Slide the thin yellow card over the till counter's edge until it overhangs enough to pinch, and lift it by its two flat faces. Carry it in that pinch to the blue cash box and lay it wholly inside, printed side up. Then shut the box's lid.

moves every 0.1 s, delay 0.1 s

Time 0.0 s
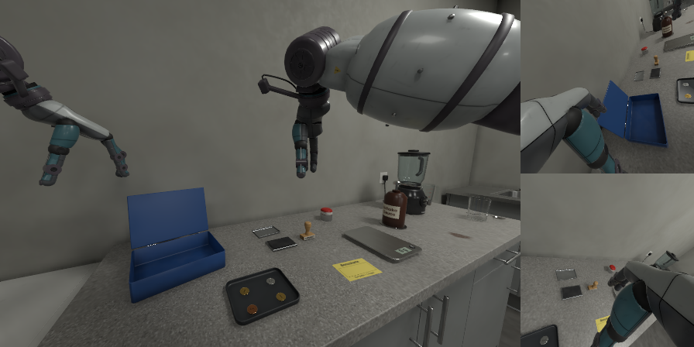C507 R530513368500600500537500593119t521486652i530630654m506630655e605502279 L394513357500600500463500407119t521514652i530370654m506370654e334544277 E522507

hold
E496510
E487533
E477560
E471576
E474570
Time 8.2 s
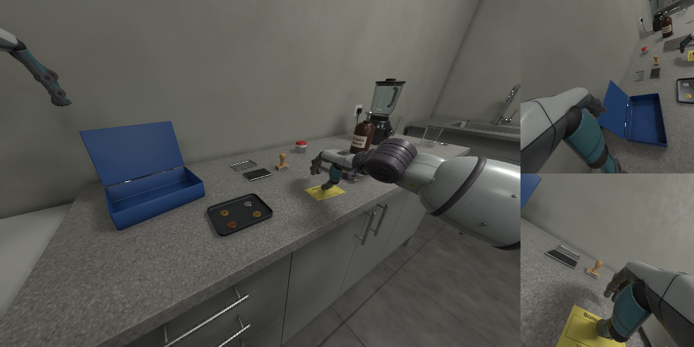C526 R557578390486590541471456585049t522524653i530593655m506593654e646559259 L378505343500600500475500403119t521514652i530370654m506370654e329536256 E514527

hold
hold
Rt499496501
hold
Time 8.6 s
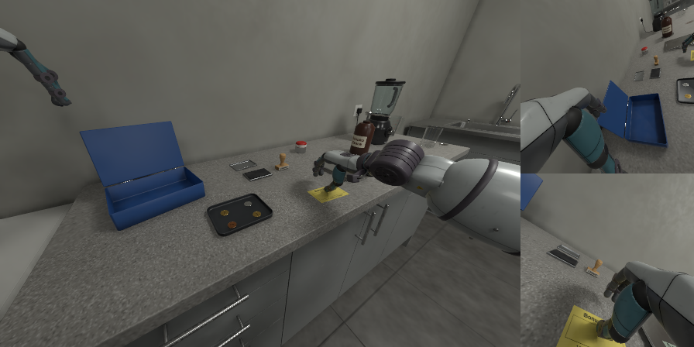C526 R558578389486590541471456585049t521524653i530593655m506593654e647559258 L378505343500600500475500403119t521514652i530370654m506370654e329536256 E514527

R501502499t499495501
R503502496
R506502491
R510503484
R514502478
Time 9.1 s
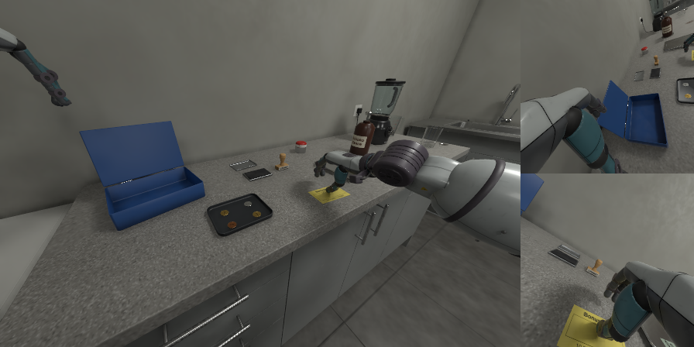C526 R560578386486590541471456585049t521523653i530593655m506593654e649559255 L378505343500600500475500403119t521514652i530370654m506370654e329536256 E514527

R516502473
R518502471t500495500
R518503471
R516502473
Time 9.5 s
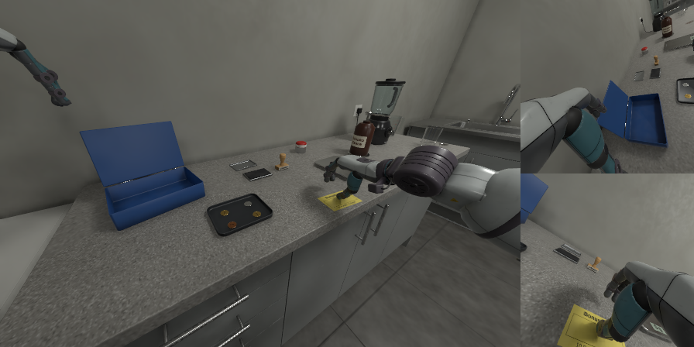C526 R567578374486590542471456585049t521524653i530593655m506593654e655559244 L378505343500600500475500403119t521514652i530370654m506370654e329536256 E514527

R513502478
R510502484
hold
R502502497
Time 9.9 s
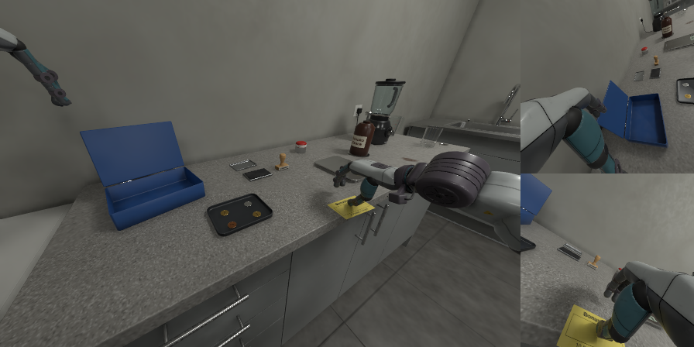C526 R570578368486590542471456585050t522522653i530593655m506593654e658558236 L378505343500600500475500403119t521514652i530370654m506370654e329536256 E514527

hold
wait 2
R501494498502499500500t500502500i500496500m500497500
R502489494505498501500t500506500i500493500m500493500
R508489481510497503500t500511500i500490500m500490500
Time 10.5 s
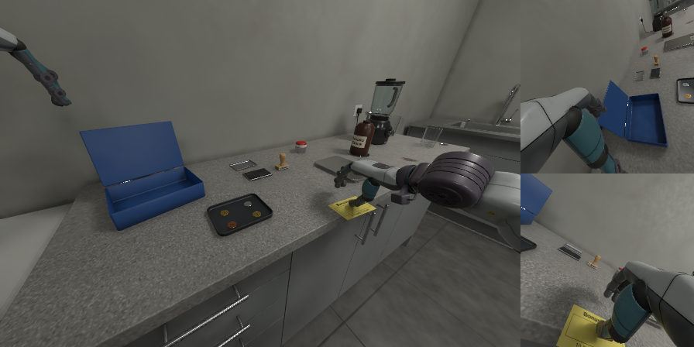C526 R570577368485589542470455584049t521522653i530591655m506592654e659557234 L378505343500600500475500403119t521514652i530370654m506370654e329536256 E514527

R514495468514495505500t500511500i500489500m500489500
R519502459516494507500t500510500i500495500m500495500
R519509459516492508500t500503500i500495500m500495500 L501499499
R516516467515491508500t500503500m500497500
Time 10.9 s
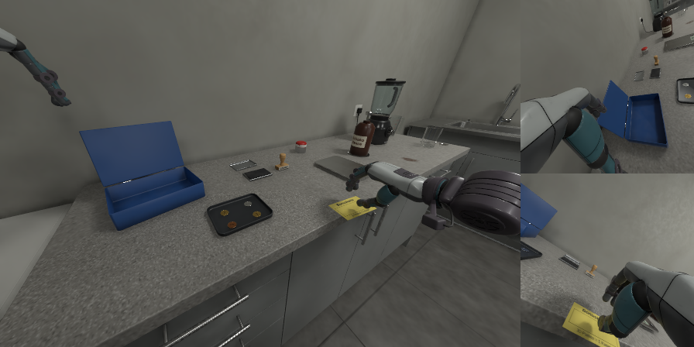C526 R575575356476579557469438572026t522535653i530581655m506581654e664559211 L378505342500600500475500403119t521514652i530370654m506370654e329537256 E514527

R512520476514491507500t500499500i500499500m500499500
R507521485511492506500t500507498i500495498m500498499
R504519492509493506500t500501500i500499500m500499500
R502515496508494506500t500502500i500498500
